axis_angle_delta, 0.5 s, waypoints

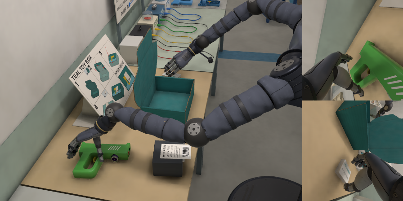R 692 -200 40, 67 0 -74, 3 100 3, 70, tips 15 5 124, 21 89 126, 4 90 125, -12 90 122, -28 92 108. L 696 529 64, -7 41 -91, -96 -27 -5, 96, tips 15 12 123, 21 -106 124, 4 -106 125, -13 -107 122, -28 -104 102. Base. Camera 1 1152 966, 43 -68 -59, -87 -49 -6

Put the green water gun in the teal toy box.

right position: 0.4 0.0 -2.5; rotation: 0.70 -0.28 -0.66 1.0; gripper: 7.0; thumb: 0.0 0.0 0.0; index: 0.0 0.0 0.0; middle: 0.0 0.1 0.0; ring: 0.0 0.0 0.0; little: 0.0 0.0 0.0
left position: 0.0 0.3 -3.9; rotation: 0.55 -0.76 -0.35 0.1
base: -0.1 0.0 0.0
